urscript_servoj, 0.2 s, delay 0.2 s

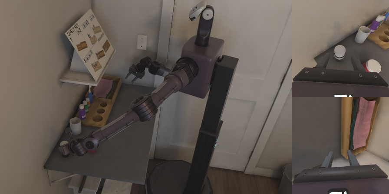R joints 2 1 -14 107 17 -75 67, 557 -148 118, 55 4 -83, 78 34 53, 45. L joints 56 80 -100 57 4 43 -104, 518 603 105, 70 -35 -62, -44 -90 0, 68. Torso joints 837. Base. Camera -232 1370 1160, 32 -75 -57, -90 -44 7
servoj([0.0384, 0.0192, -0.2521, 1.8620, 0.2885, -1.3057, 1.1669]) # right
rq_move(151) # right
servoj([0.9719, 1.3963, -1.7370, 1.0036, 0.0675, 0.7486, -1.8122]) # left
rq_move(96) # left
set_torso([0.837])
set_base([0.000, 0.000, 0.0000])

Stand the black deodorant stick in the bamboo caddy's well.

servoj([0.0396, 0.0192, -0.2524, 1.8605, 0.2886, -1.3058, 1.1671]) # right
servoj([0.9699, 1.3803, -1.7349, 0.9884, 0.0683, 0.7460, -1.8095]) # left
